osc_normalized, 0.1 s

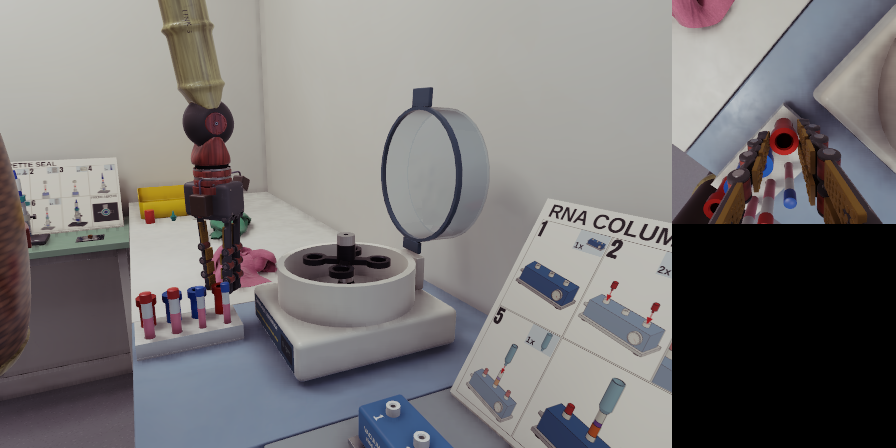R 476 -25 910, 0 1 -100, 49 -87 0, 32. Base. Camera 150 -755 1204, 61 75 -24, 77 -63 -1

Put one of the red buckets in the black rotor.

[0.000, 0.000, 0.038, 0.000, 0.000, 0.000, 0.57, 0.000, 0.000, 0.000]
